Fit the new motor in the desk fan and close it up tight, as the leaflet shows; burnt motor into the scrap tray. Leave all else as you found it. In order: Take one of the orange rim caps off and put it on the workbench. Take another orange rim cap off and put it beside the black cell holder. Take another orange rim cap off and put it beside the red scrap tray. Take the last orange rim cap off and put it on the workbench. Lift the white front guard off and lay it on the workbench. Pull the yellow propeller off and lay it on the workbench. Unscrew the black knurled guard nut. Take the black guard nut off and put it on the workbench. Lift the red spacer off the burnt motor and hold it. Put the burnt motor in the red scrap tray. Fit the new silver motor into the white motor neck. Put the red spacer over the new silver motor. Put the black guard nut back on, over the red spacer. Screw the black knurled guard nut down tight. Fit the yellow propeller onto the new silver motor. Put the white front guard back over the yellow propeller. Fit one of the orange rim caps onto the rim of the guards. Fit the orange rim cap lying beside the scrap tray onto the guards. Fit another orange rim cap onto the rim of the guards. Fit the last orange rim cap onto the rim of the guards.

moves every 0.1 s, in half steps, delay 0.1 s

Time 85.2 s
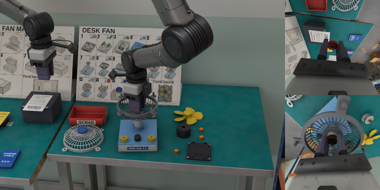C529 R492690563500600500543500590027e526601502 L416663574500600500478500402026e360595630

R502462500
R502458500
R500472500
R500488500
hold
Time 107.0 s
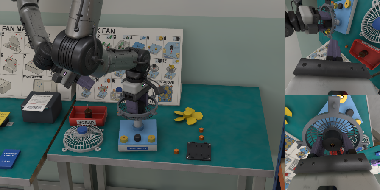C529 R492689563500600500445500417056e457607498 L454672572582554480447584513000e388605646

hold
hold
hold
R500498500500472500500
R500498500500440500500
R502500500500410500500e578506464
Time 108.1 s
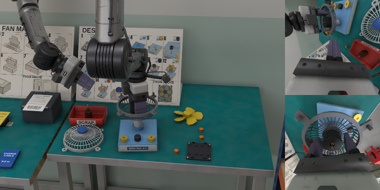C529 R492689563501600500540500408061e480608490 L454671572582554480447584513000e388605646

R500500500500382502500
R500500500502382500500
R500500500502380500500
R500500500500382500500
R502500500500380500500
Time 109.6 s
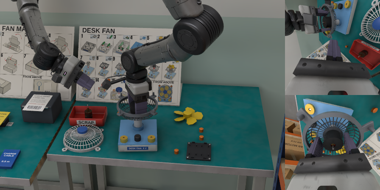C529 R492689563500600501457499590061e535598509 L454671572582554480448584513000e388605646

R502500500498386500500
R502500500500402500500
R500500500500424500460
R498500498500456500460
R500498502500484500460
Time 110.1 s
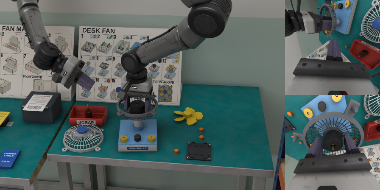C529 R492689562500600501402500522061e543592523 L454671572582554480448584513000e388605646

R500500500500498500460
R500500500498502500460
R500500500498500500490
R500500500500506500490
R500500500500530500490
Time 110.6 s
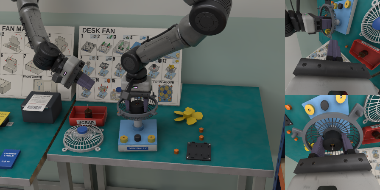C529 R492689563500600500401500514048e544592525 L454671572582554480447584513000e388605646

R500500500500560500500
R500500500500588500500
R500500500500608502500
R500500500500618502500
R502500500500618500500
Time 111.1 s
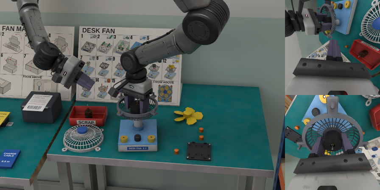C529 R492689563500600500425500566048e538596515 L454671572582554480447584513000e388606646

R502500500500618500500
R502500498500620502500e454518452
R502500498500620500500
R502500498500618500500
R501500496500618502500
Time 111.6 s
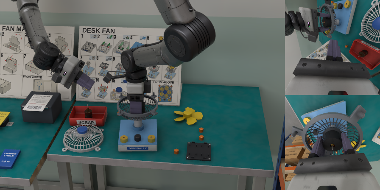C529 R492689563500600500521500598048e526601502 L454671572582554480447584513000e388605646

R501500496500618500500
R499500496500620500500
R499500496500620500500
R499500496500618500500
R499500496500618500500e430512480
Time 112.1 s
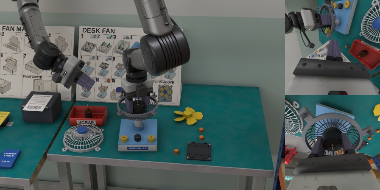C529 R492689563500600500595500530048e510605492 L454671572582554480447584513000e388605646

R497500495500618500500
R496500497500618500500
R492500498500618502500
R492500498500620502500
R492500498500620500500
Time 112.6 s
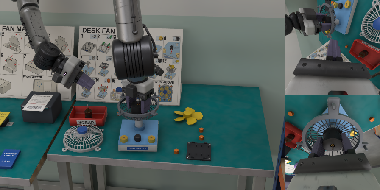C529 R493690563500600500573500432048e490608489 L454671572582554480447584513000e388606646

R492500498500618500500e405502516
R492500498500618500500e406498524
R494500499500614502500e406496531
R492500500500598500500
R492500500500576500513
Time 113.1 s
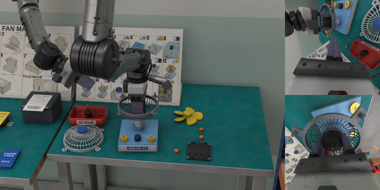C529 R493690563500600500478500402048e466608494 L454671572582554480448584513000e388605646

R492500500500542500500
R494500501500516502500
hold
hold
hold
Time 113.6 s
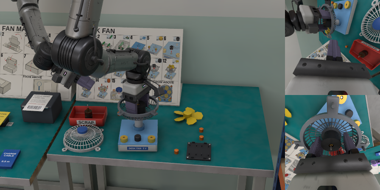C529 R492690562499600500444500417061e457607498 L454671572582554480447584513000e388606646

hold
hold
hold
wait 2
R500500502
hold
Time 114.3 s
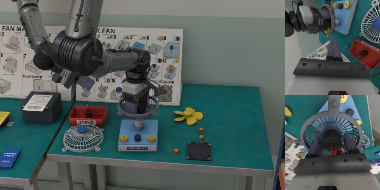C529 R492690563499600500445500416061e457608498 L454671572582554480447584513000e388606646

hold
hold
R500500500500470500500
R500500500500438500500e552504471
R502500498500410498500
R500500500500392500500
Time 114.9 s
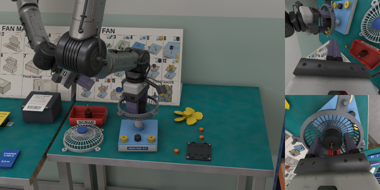C529 R492690563500600500463500407061e462608496 L454671572582554480447584513000e388606646

R500500500500382500500e599504470
R500500500500382500500
R500500498500382500500
R500500500500380502500
R502500500500382502500
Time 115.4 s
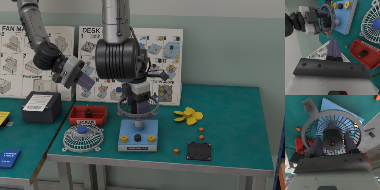C529 R492690563501600500559500419061e485609489 L454671572582554480448584513000e388606646

R502500500500382502500e592490510
R498500500500382500500
R500500500500382500500
R500500502500382502500
R500500500500380502500
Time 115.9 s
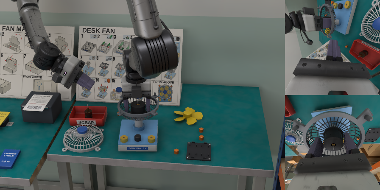C529 R492690563500600500599500511061e507606491 L454671572582554480448584513000e388605646

R500500500500380500500
R500500500500382500500
R500498502500382500500
R500498500500382500500e563480545
R500500500500382500500
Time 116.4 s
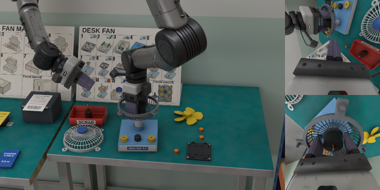C529 R492690563500600500539500592061e523602499 L454671572582554480448584513000e388605646

R502500500500382500500
R500500502500380502500
R498500500500382502500
R500500500500382500500
R500500500500386500500
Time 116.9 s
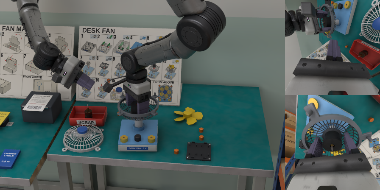C529 R492690563500600500439499579061e537597513 L454671572582554480448584513000e388605646

R500500500500402500500
R500500502500426500460
R500500500498456500460
R500498500500484500460
R500500500500498500460
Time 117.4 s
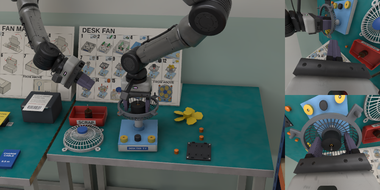C529 R492690563500600500401500515058e543592526 L454671572582554480447584513000e388605646

R496500499500502502460
R496500499500502500490
R496500499500506500490
R496500499500530502490
R496500499500560502500
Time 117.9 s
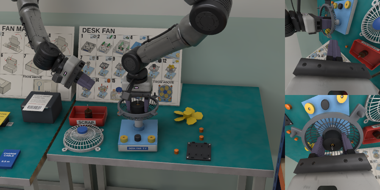C529 R493690563500600500401500515048e544592525 L454671572582554480448584513000e388605646

R494500501500590500500
R494500501500610500500
R496500501500620502500
R496500499500624502500
R496500499500622502500
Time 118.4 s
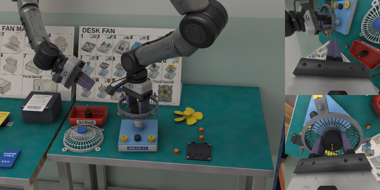C529 R492690563500600500440500580048e536597512 L454671572582554480447584513000e388605646

R496500499500624502500
R496500499500622502500
R496500499500624502500e445518457
R496500499500622502500
R496500499502622500500
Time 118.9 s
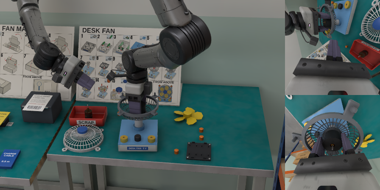C529 R492690563500600500540500592048e523602500 L454671572582554480447584513000e388605646

R496500499502622500500
R496500499502624500500
R496500499502624500500
R498500498502624500500e425510477
R498500498500622500500
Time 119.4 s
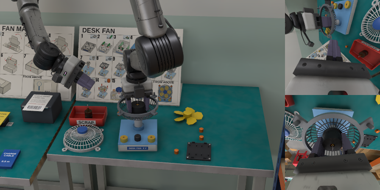C529 R492690563500600500600500509048e506606492 L454671572582554480447584513000e388606646

R498500498500622500500
R498500498502622500500
R498500498500624500500
R498498498500622500500e407504504
R498498498500622500500
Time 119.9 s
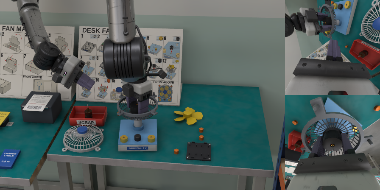C529 R492690563500600500556500417048e484609490 L454671572582554480447584513000e388605646

R498500498500622500500
R500498498500618500500
R500498498500602500500e419492531
R500498498500580500513
R498498498500546500500
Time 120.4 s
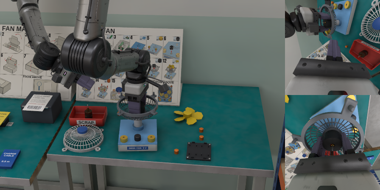C529 R492690563500600500461500408048e461608496 L454671572582554480447584513000e388606646

R498498498500520500500
hold
R501500496
hold
hold
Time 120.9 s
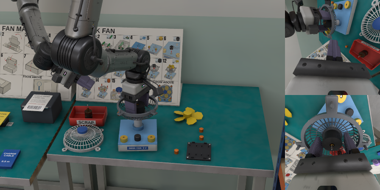C529 R492690563500600500443500418061e456607499 L454671572582554480447584513000e388606646

hold
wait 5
R500500498500470500500
R500500500500438500500
R502500498500410498500e579506462
R500500500500392500500
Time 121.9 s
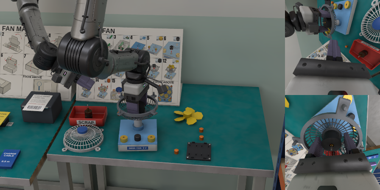C529 R492690563500600500467500405061e461608496 L454671572582554480447584513000e388606646

R500500498500382500500
R500500500500380500500
R500500500500380500500
R500500500500380502500
R502500500500380502500e597494503
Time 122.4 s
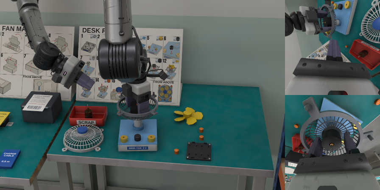C529 R492690563500600500565500424061e484608489 L454671572582554480447584513000e388605646

R500500500500382500500
R500500500500382500500
R498500500500380502500
R502500502500380502500
R502500500500380500500
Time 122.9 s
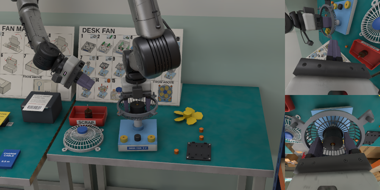C529 R492690563500600500598500520061e506606491 L454671572582554480447584513000e388606646

R500500500500380500500
R500500500500380500500e568482538
R500500502500382500500
R500500500500382500500
R498500500500382502500
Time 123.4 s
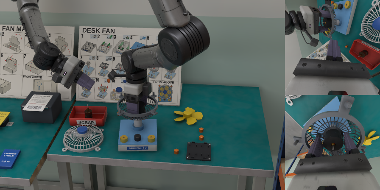C529 R492690563500600500530499595061e524602500 L454671572582554480448584513000e388605646

R500500500500380502500
R502500502500380500500
R500500500500380500500
R500500500500382500500
R500500500500384500500
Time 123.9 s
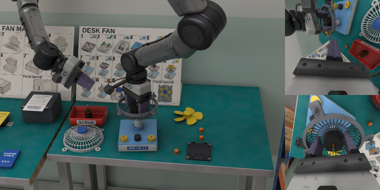C529 R492690562500600500431500573061e536597512 L454671572582554480448584513000e388605646

R500500500500402500500e534476566
R500498500500424500460e522484545
R500498500500456500460
R498500498498484500460
hold
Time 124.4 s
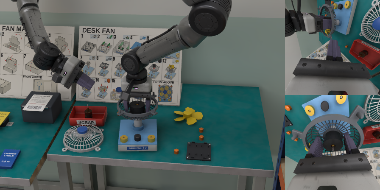C529 R492690562500600501401500514059e543592525 L454671572582554480447584513000e388606646

R500500502500500500460
R502500500500500500490
R502500502500506500490
R500500502500534500490
R500500502500566500500
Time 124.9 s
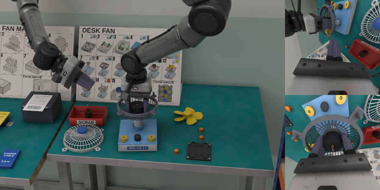C529 R492690562500600500402500518049e543592525 L454671572582554480447584513000e388606646

R502500502502596500500
R502500502502614500500
R504500501500622500500
R504500501500624500500 L504500499
R504500499500624500500 L524506494
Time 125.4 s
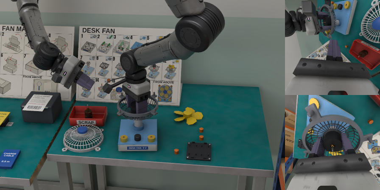C529 R491690563500600500454500589049e535598511 L454671572582554480447584513000e388606646

R505500497500622500500 L549512489
R503500494500624500500 L577518482
R502500492500624500500 L586522478
R502502492500624502500 L575524480
R500502492498622502500 L554526486
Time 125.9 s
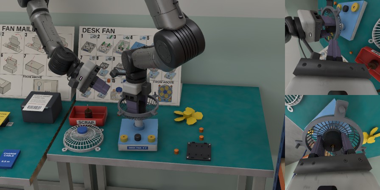C529 R492690564500600501558499581049e521603498 L469676569582554480448584513000e397609641

R500504492498622502500 L536530491
R500502490498620502500 L529532489
R498502489498604502500 L518526491
R496504489498588502500 L507520495
R496504489496574501500 L500512498
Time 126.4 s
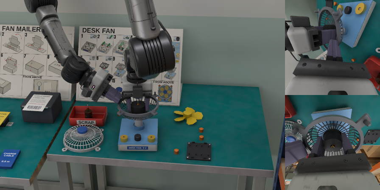C529 R493690564500600501600500494049e503607491 L478682567582554480448584513000e405612635

R490502490498564502500
R487502491500560502500e461502492
R487502491500556502500
R487502491499554504500
R485502491499550504500
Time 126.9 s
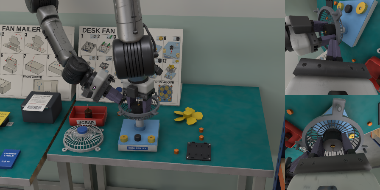C529 R494690564501600500582499443049e492608490 L478683567582553480448585513000e405612634

R485502493499532504500
L493508495
R485502493499506504500
hold
R485502495499504504512 L491504494
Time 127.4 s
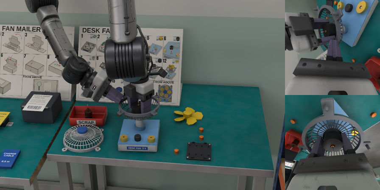C529 R494690563501600500571499429049e487608489 L478683568582553480448585513000e405612635

L478484496e489496516
L463464501499500504510
R485502495 L454458505491494506506
L448468506481484513511
L431474507464468526500
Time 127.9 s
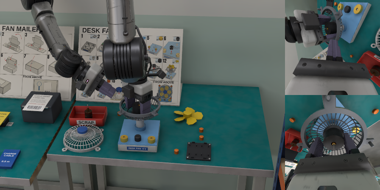C529 R492690562500600500570500428061e487608489 L471677568581555480445583508001e401611639

L410474511448454537517
L392472512441442542500e407468508
R498496502 L388472511443436542515e405464504
R500472500 L390472509447430541500e405460496
R502446500 L390472511450428539508e405454494
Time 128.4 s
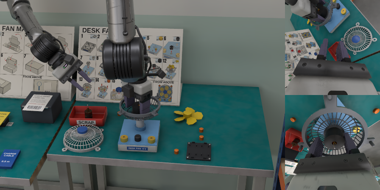C529 R492690563500600500570500428061e487608489 L447670571567572485433551446027e380604642

R509432506500496500500 L390472511452426538500e408448490
R524436515500490500496 L394474512457426534504e416446490
R556450535500478500500 L413478510468436528500
R584470551500468500492 L436484506477452522500
R604492563500460500500 L469492504489474512500
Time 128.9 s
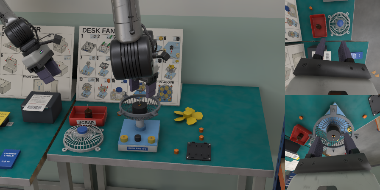C529 R499675567499600500577501436061e492607487 L421663573550586492472507404039e358591640

R604510563500458500489
R602528563500460500500
R598544560500462500497
R587562556500466500500
R576576549500468500500
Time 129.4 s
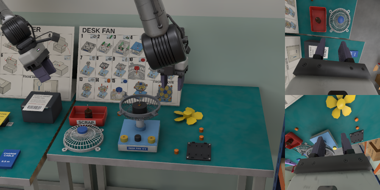C529 R525681583499600500594500467047e512608505 L418662574547588493479504402039e355589639

R560592538500476498500
R545600529502482498500
R524590515502490500500
R511570506500494500500
R502538500
